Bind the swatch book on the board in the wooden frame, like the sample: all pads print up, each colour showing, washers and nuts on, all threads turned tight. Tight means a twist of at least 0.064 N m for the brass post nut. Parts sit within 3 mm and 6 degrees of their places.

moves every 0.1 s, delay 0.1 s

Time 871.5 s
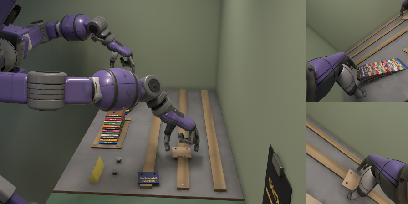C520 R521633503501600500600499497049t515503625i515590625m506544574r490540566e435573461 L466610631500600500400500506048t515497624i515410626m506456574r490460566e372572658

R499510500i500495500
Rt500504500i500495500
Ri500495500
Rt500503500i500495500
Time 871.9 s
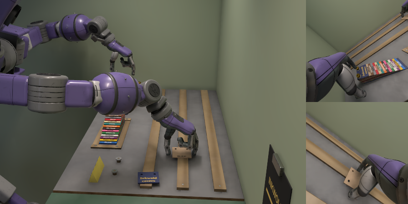C520 R521637503501600500600499497042t515507625i515584625m506544574r490540566e435575461 L466610631500600500400500506048t515497624i515410626m506456574r490460566e372572658

Rt500503500i500495500
R500498500t500503500i500495500
R500493500t500501500i500498500
R498486502t501506500i501494500m500500499r500501499
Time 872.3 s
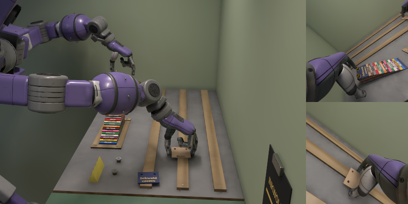C520 R521637503501600500600499497037t515509625i515580625m506544574r490540566e435575461 L466610631500600500400500506048t515497624i515410626m506456574r490460566e372572658

R492475508t501512499i501489499m500500497r500500497
R486466515t501513499i501488498
R478461523t500515499i501486498m500500497r500500497
R472465529m500500497r500500497
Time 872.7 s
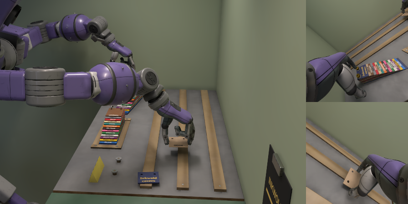C520 R518627506501600499600498497036t515510625i515579626m506544571r490540563e435569459 L466610631500600500400500506048t515497624i515410626m506456574r490460566e372572658

R468474534500501500500m500500497
R464481539m500500497r500501497
R462490540
R461496540500501501500m500500497r500501497e502488516
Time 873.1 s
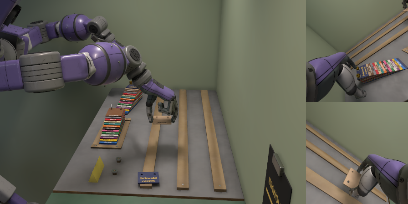C520 R505615520502600500600498496036t515510625i515578625m507544568r490540560e434560460 L466610631500600500400500506048t515497624i515410626m506456574r490460566e372572658

R461500541e503490520
R462500540e503490523
R461499540500501501500t501514498m500501497r500501498e503493524
R461499540e503494528
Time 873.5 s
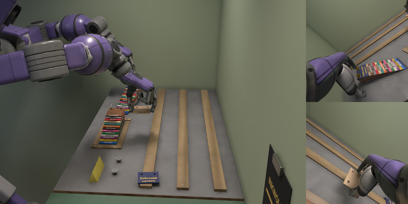C520 R490614535502600500600498495036t515510625i515578625m507544565r490541557e435556468 L466610631500600500400500506048t515497624i515410626m506456574r490460566e372572658

R461500541
R462500540500501500500
R469504533
R475508526
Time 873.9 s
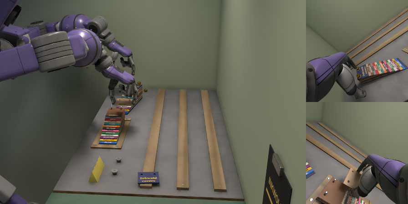C520 R472614554502600499600498493036t515511624i515578625m507545563r490542556e436553481 L466610631500600500400500506048t515497624i515410626m506456574r490460566e372572658

R485511515
R494512506e503512505
R499508501
hold
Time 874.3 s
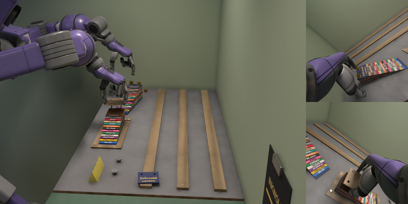C520 R465618561502600499600498493036t515511624i515578625m507545563r490542556e436556489 L466610631500600500400500506048t515497624i515410626m506456574r490460566e372572658

hold
hold
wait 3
R501502500
R501504499500501500500e502509500
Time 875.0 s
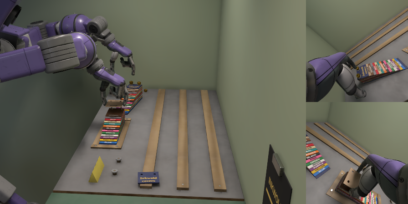C520 R465619561502600500600498493036t515511624i515578625m507545563r490542556e437557489 L466610631500600500400500506048t515497624i515410626m506456574r490460566e372572658

R501506499e503513497
R500506499e503514497
R500506500e502510498
R500507500e501506501
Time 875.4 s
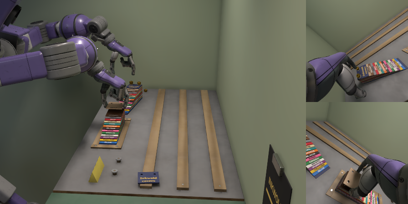C520 R465621561501600500600499492036t515511624i515578625m507545563r490542556e437561488 L466610631500600500400500506048t515497624i515410626m506456574r490460566e372572658

Re500500500
hold
hold
hold
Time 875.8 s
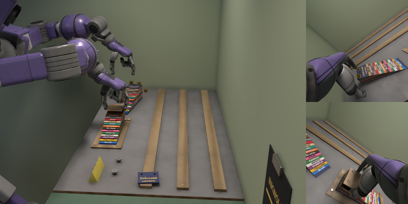C520 R465622561502600500600498492036t515511624i515578625m507545563r490542556e438562488 L466610631500600500400500506048t515497624i515410626m506456574r490460566e372572658

R500503501
R499506501
R499507500e501508501
R500506500e501509499
Re501507499 Le502503501
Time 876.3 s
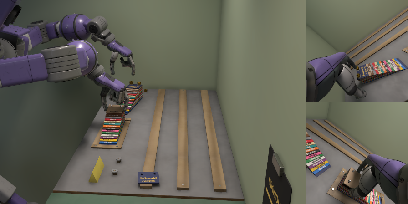C520 R465624561502600499600498492036t515511624i515578625m507545563r490542556e438564488 L466610631500600500400500506048t515497624i515410626m506456574r490460566e372572658

R500501500
hold
hold
Rt502510500i501489499r500501500
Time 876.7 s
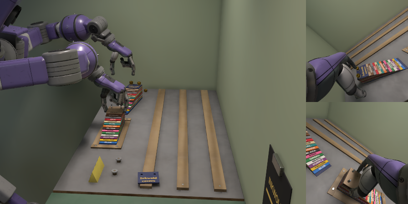C520 R465625561502600500600498492036t515511624i515579625m507545563r490542556e438566488 L466610631500600500400500506048t515497624i515410626m506456574r490460566e372573658

R500500500t500503500i500496500
Rt500499500i500501500r500499500
R500498500t499499500r500499500
R500493500t499499500i500502500
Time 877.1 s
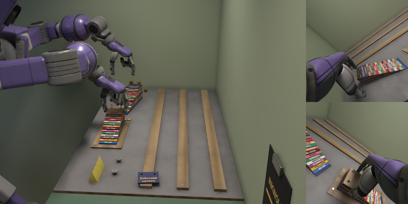C520 R465625561502600500600498492037t515510624i515579626m507545563r490543556e438566488 L466610631500600500400500506048t515497624i515410626m506456574r490460566e372573658

R501486499t500498500i500502500
R503477492t500495500i500507500m500500502r500500502
R506473481t500493500i500509500m500499506r500499505
R511481466500499500500t500496500r500499505
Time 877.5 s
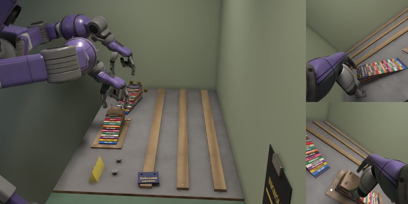C520 R465619560502600500600498492042t515507624i515583626m507545563r490542556e438563487 L466610631500600500400500506048t515497624i515410626m506456574r490460566e372573658

R516492454500498500500m500500506r500499506
R518499448500498500500m500500506r500499506
R517500448500498500500
R517500448500498500500m500500503
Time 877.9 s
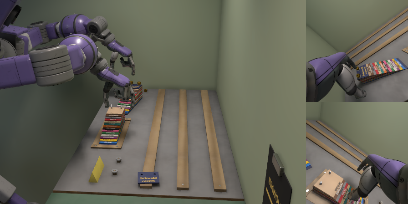C520 R471614543502600500600498494049t515503624i515590626m507544571r490540563e436560469 L466610631500600500400500506048t515497624i515410626m506456574r490460566e372573658

R517501448500498500500
R517501447500498500500m500500501
R517500447499498500500
R517500449500498500500
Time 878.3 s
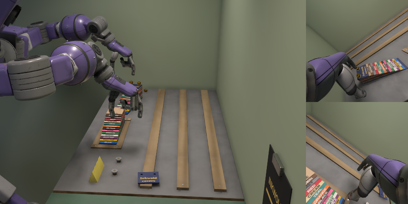C520 R478614520502600500600498497049t515503624i515590626m507544574r490540566e429562448 L466610631500600500400500506048t515497624i515410626m506456574r490460566e372573659

R518500448500498500500
R518501447500498500500
R517503447500498500500
R516508450500498500500e480506477
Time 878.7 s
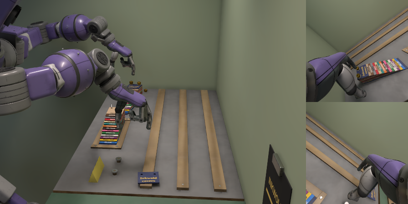C520 R486614498502600500600498501049t515503624i515590626m507544574r490540566e419565434 L466610631500600500400500506048t515497624i515410626m506456574r490460566e372573659

R516514451e483506482
R516521453500498500500
R514527457500498500500
R511528467
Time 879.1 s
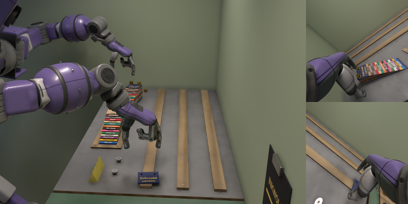C520 R493620477501600500600499503049t515503624i515590626m507544574r490540566e411569425 L466610631500600500400500506048t515497624i515410626m506456574r490460566e372573658

R507529478499499500500
R504523489
R501514496
R500506500
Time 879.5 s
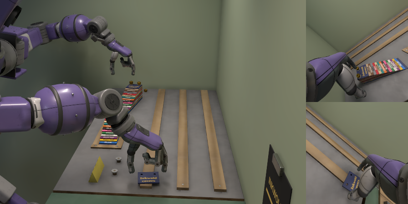C520 R496632467501600500600499505049t515503624i515590626m507544574r490540566e409574423 L466610631500600500400500506048t515497624i515410626m506456574r490460566e372573658

R500502501
hold
hold
hold
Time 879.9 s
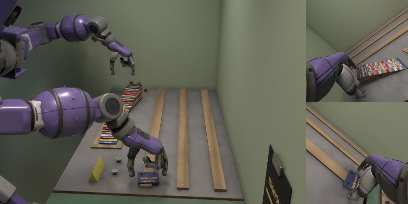C520 R496633467501600500600499505049t515503624i515590626m507544574r490540566e409575423 L466610631500600500400500506048t515497624i515410626m506456574r490460566e372573658

R500506501t500506500i500496500
R500511501
R500510501i500496500
Rt500505500i500496500
Rt500505500i500496500
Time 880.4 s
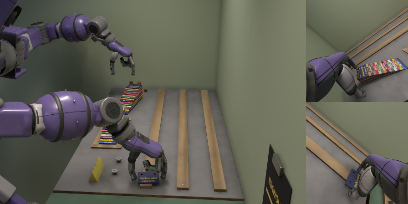C520 R496636467501600500600499505042t515508624i515586626m507544574r490540566e410576423 L466610631500600500400500506048t515497624i515410626m506456574r490460566e372573658

Ri500496500
Rt500504500i500495500
R500499500t501500500i500498500
R499494500t501506500i501494500m500500499r500500499
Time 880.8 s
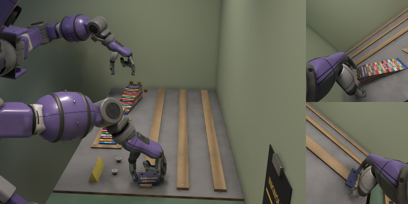C520 R496637467501600500600499505036t514512624i515582626m507544574r490540566e410576423 L466610631500600500400500506048t515497624i515410626m506456574r490460566e372573658

R499486502t501511499i501489499m500500497r500500497
R497475509500501500500t500513499i501488499
R494467518t500514498i501486498m500500497r500500497
R491464528500502500500m500500497r500500497
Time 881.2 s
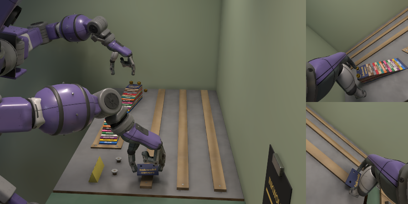C520 R495629470501600500600499504035t515513624i515581625m507544571r490540563e410574423 L466610631500600500400500506048t515497624i515410626m506456574r490460566e372573658

R489466536m500500497e511481511
R486472543500502500500t501514499m500500497r500501497e513482514
R484480548e517484519
R484491550500502500500m500500497r500501497
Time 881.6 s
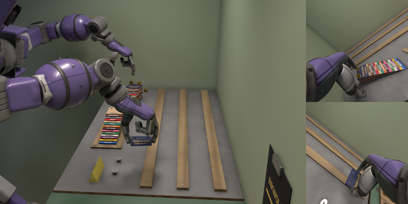C520 R490616486502600500600498502034t515513624i515581625m507544568r490541560e413567427 L466610631500600500400500506048t515497624i515410626m506456574r490460566e372573658

R484496551
R483498552501502501500
R483499552i501487499m500500497r500501498
R483500552500501500500
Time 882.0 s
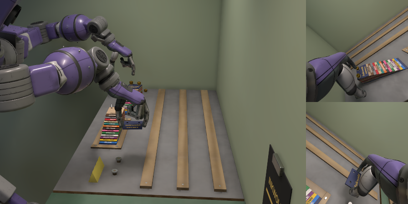C520 R483614507501600500600499499034t515513624i515581625m507544565r490541557e422563437 L466610631500600500400500506048t515497624i515410626m506456574r490460566e372573659

R483500552500501500500
R483500552500502500500
R483500553500502500500
R483499553500502500500e515492549
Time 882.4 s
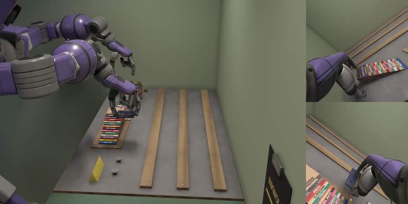C520 R476614529502600500600498497034t515513624i515581625m507544563r490542556e431562454 L466610631500600500400500506048t515497624i515410626m506456574r490460566e372573658

R483499552
R484499550500501500500
R484500548501502500500
R486505542
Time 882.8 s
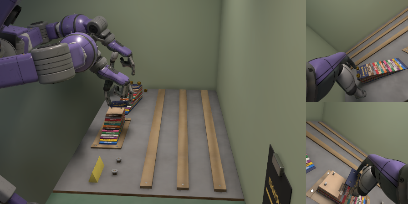C520 R469614551502600500600498494034t515513624i515581625m507544563r490542556e437560474 L466610631500600500400500506048t515497624i515410626m506456574r490460566e372573659

R490510531500501500500
R494512518
R497511508e502512508
Re501512501
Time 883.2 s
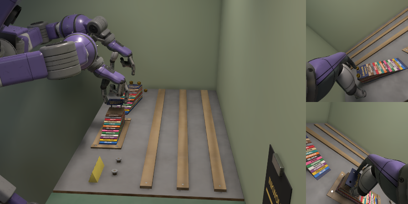C520 R465617563502600499600498493034t515513624i515581625m507544563r490542556e437561489 L466610631500600500400500506048t515497624i515410626m506456574r490460566e372573658

R500502500
hold
hold
hold
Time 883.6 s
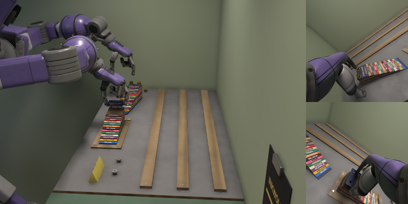C520 R464619563502600500600498493034t515513624i515581625m507544563r490542556e438564489 L466610631500600500400500506048t515497624i515410626m506456574r490460566e372573658

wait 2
R500502499
R500504499
R500506499
R500506500e501508500
R500506500e501512501
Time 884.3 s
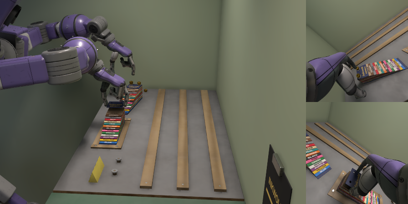C520 R465620562502600500600498493034t515513624i515581625m507544563r490542556e438565489 L466610631500600500400500506048t515497624i515410626m506456574r490460566e372573658

R500505500e501513500 Le500501500
R500503500
hold
hold
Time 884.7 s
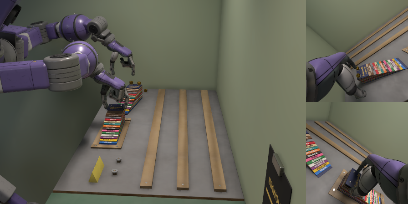C520 R464622562501600500600499493034t515513624i515581625m507544563r490542556e439570488 L466610631500600500400500506048t515497624i515410626m506456574r490460566e372573659

hold
R500501500
hold
hold
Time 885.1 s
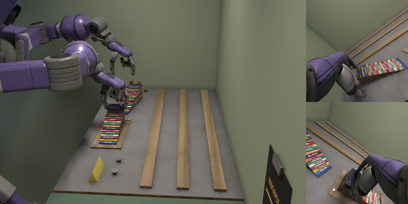C520 R465622562502600500600498493034t515513624i515581625m507544563r490542556e439570488 L466610631500600500400500506048t515497624i515410626m506456574r490460566e372573659

hold
R500502500
R500504500
R500505500
R500504500
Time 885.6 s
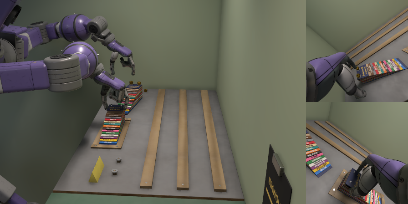C520 R465623562502600500600498493034t515513624i515581625m507544563r490542556e439570488 L466610631500600500400500506048t515497624i515410626m506456574r490460566e372573659

hold
R499502500
hold
hold
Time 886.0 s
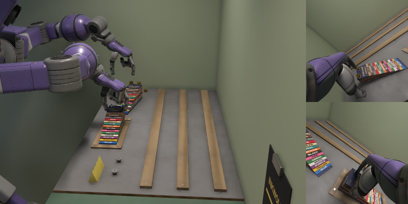C520 R464624562502600500600498493034t515513624i515581625m507544563r490542556e439571488 L466610631500600500400500506048t515497624i515410626m506456574r490460566e372573659

hold
Rm500501500r500501500
Rt501511499i501490500
Rt500501501i500501501m500500502r500500501
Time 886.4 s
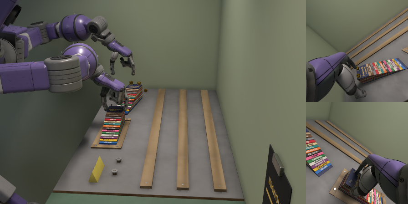C520 R464624562502600500600498493034t515513624i515581625m507544563r490542556e439571489 L466610631500600500400500506048t515497624i515410626m506456574r490460566e372573659

Rt500489502i500515501m500500506r500499504
Rt500479500i500519499m500499509r500499506
Rt500478498i500517498m500499509r500500507
Rt500484497i500511497m500500506r500499506
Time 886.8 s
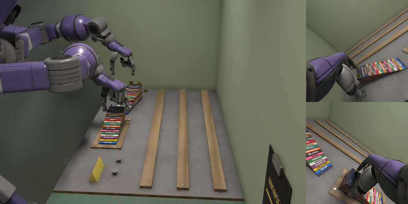C520 R464624562502600500600498493051t515503626i515594627m507544568r490542559e439571489 L466610631500600500400500506048t515497624i515410626m506456574r490460566e372573659

Rr500499504
Rr500498503
hold
R500498500t500508501i500496501
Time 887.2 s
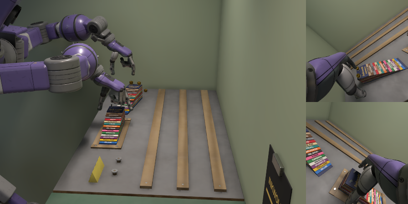C520 R464624562502600500600498493071t515488623i515605624m507544574r490541565e439571489 L466610631500600500400500506048t515497624i515410626m506456574r490460566e372573659

R500493500t500514501i500491501
R501486498t500515500i500488501
R502477490t500513494i500490500
R503475481t500512488i500490492
